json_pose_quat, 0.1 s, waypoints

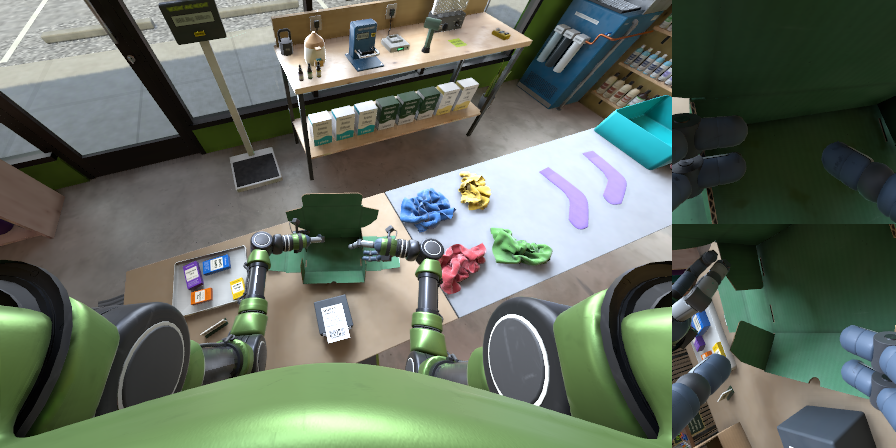R 427 -86 961, 19 72 -67, -9 -66 -74, 67, tips 0 -41 145, 12 42 147, -12 43 147. L 525 90 892, 56 -45 -70, -28 -90 35, 40, tips 0 29 130, 12 -28 130, -12 -28 130. Base. Head 0 60. Camera 97 0 1735, 50 0 -87, 0 -100 0
{"right": {"position": [0.427, -0.086, 0.961], "rotation": [0.401, -0.910, 0.081, -0.068], "gripper": 0.067, "thumb": [0.000, -0.041, 0.145], "index": [0.012, 0.042, 0.147], "middle": [-0.012, 0.043, 0.147]}, "left": {"position": [0.525, 0.090, 0.892], "rotation": [0.216, 0.918, -0.075, 0.324], "gripper": 0.040, "thumb": [0.000, 0.029, 0.130], "index": [0.012, -0.028, 0.130], "middle": [-0.012, -0.028, 0.130]}, "base": [0.000, 0.000, 0.000], "head": [0.002, 1.051]}

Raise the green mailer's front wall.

{"right": {"position": [0.409, -0.088, 0.946], "rotation": [0.503, -0.857, 0.095, -0.054], "gripper": 0.072, "thumb": [0.000, -0.045, 0.145], "index": [0.012, 0.045, 0.147], "middle": [-0.012, 0.045, 0.147]}, "left": {"position": [0.525, 0.090, 0.889], "rotation": [0.221, 0.918, -0.074, 0.323], "gripper": 0.042, "index": [0.012, -0.028, 0.131], "middle": [-0.012, -0.033, 0.133]}, "head": [-0.006, 1.049]}
